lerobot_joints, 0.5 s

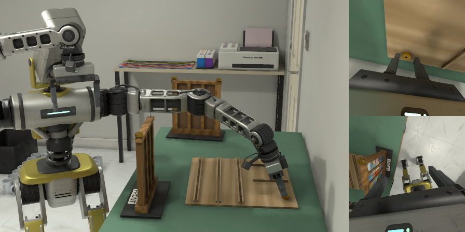R joints 143 6 -100 77 -38 98 -110, 340 31 375, 0 0 -100, 0 -100 0, 110. L joints 92 70 -107 52 -97 63 -129, 468 673 40, 17 33 -93, -90 44 -1, 38. Torso joints 357. Base. Camera 1708 -159 762, -90 33 -30, 34 94 -1
{"right_j1.pos": 142.8, "right_j2.pos": 5.6, "right_j3.pos": -100.5, "right_j4.pos": 77.1, "right_j5.pos": -38.0, "right_j6.pos": 98.2, "right_j7.pos": -109.6, "right_grip.pos": 100, "left_j1.pos": 92.1, "left_j2.pos": 69.8, "left_j3.pos": -107.4, "left_j4.pos": 52.3, "left_j5.pos": -96.7, "left_j6.pos": 63.2, "left_j7.pos": -128.9, "left_grip.pos": 35, "t1.pos": 357.3, "forward.pos": 0.0, "left.pos": 0.0, "turn_left.pos": 0.0}

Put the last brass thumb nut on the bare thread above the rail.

{"right_j1.pos": 142.8, "right_j2.pos": 5.6, "right_j3.pos": -100.5, "right_j4.pos": 77.1, "right_j5.pos": -38.0, "right_j6.pos": 98.2, "right_j7.pos": -109.6, "right_grip.pos": 100, "left_j1.pos": 89.0, "left_j2.pos": 67.9, "left_j3.pos": -107.2, "left_j4.pos": 48.3, "left_j5.pos": -94.5, "left_j6.pos": 60.6, "left_j7.pos": -130.7, "left_grip.pos": 35, "t1.pos": 357.4, "forward.pos": -0.1, "left.pos": 0.0, "turn_left.pos": 0.0}
